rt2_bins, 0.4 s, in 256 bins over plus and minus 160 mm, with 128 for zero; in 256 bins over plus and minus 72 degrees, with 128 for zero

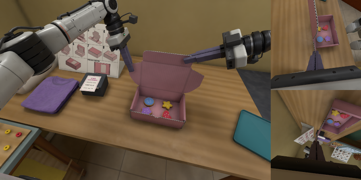R 606 -78 1105, 12 87 -48, -97 1 -23, 2. L 613 150 1016, -8 -34 -94, -100 0 8, 2. Base. Head 13 46. Camera 148 19 1375, 67 16 -72, 23 -97 0

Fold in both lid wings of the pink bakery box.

0 113 128 121 128 79 128 255 128 128 128 128 128 128 255 128 128 128 128 128
